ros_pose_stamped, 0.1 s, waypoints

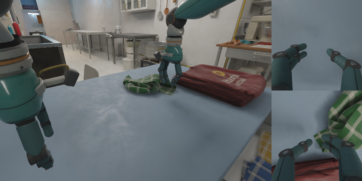R 518 -490 865, 0 -1 -100, 99 -11 0, 23, tips 0 -19 144, 12 20 146, -12 21 146. L 419 -28 884, 10 -3 -99, -99 1 -10, 50, tips 0 34 145, 12 -33 146, -12 -33 147. Base. Head -37 26. Camera 181 -56 1077, 72 -54 -43, -60 -80 0
right_pose: {position: {x: 0.5176, y: -0.4905, z: 0.8651}, orientation: {x: 0.744, y: 0.668, z: -0.003, w: 0.004}}
right_gripper: {position: 0.0229}
right_thumb: {thumb_x: 0.0000, thumb_y: -0.0195, thumb_z: 0.1444}
right_index: {index_x: 0.0115, index_y: 0.0202, index_z: 0.1461}
right_middle: {middle_x: -0.0115, middle_y: 0.0208, middle_z: 0.1459}
left_pose: {position: {x: 0.4191, y: -0.0283, z: 0.8844}, orientation: {x: -0.703, y: 0.709, z: -0.047, w: 0.026}}
left_gripper: {position: 0.0501}
left_thumb: {thumb_x: 0.0000, thumb_y: 0.0341, thumb_z: 0.1454}
left_index: {index_x: 0.0115, index_y: -0.0332, index_z: 0.1464}
left_middle: {middle_x: -0.0115, middle_y: -0.0330, middle_z: 0.1470}
base: {forward: 0.0000, left: 0.0000, turn_left: 0.000}
head: {pan: -0.649, tilt: 0.450}

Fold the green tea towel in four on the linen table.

right_pose: {position: {x: 0.5173, y: -0.4940, z: 0.8571}, orientation: {x: 0.784, y: 0.621, z: -0.004, w: 0.000}}
right_gripper: {position: 0.0149}
right_thumb: {thumb_x: 0.0000, thumb_y: -0.0135, thumb_z: 0.1434}
right_index: {index_x: 0.0115, index_y: 0.0142, index_z: 0.1451}
right_middle: {middle_x: -0.0115, middle_y: 0.0148, middle_z: 0.1449}
left_pose: {position: {x: 0.4191, y: -0.0284, z: 0.8846}, orientation: {x: -0.701, y: 0.711, z: -0.048, w: 0.027}}
left_gripper: {position: 0.0497}
left_thumb: {thumb_x: 0.0000, thumb_y: 0.0338, thumb_z: 0.1454}
left_index: {index_x: 0.0115, index_y: -0.0329, index_z: 0.1463}
left_middle: {middle_x: -0.0115, middle_y: -0.0331, middle_z: 0.1468}
base: {forward: -0.0006, left: 0.0000, turn_left: 0.000}
head: {pan: -0.644, tilt: 0.454}
